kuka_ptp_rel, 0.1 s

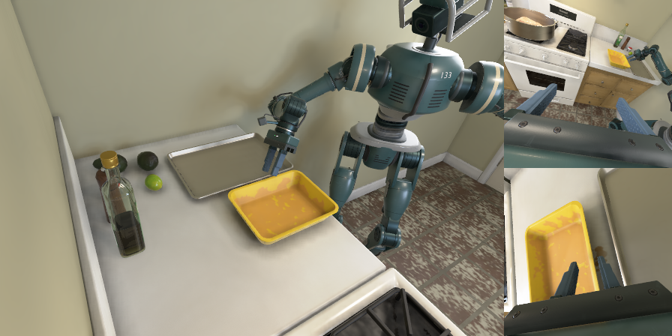R joints 15 52 2 112 -140 89 63, 491 -437 83, 55 -16 -82, -67 -68 -31, 37. L joints -22 59 66 113 -57 89 -30, 330 404 286, 57 -70 -43, -75 -66 9, 110. Torso joints 437. Camera 1249 -356 659, -78 -15 -60, -24 97 8

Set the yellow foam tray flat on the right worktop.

R: PTP_REL {A1 0.33, A2 -0.56, A3 -0.90, A4 -1.68, A5 -0.51, A6 -1.25, A7 -0.53}
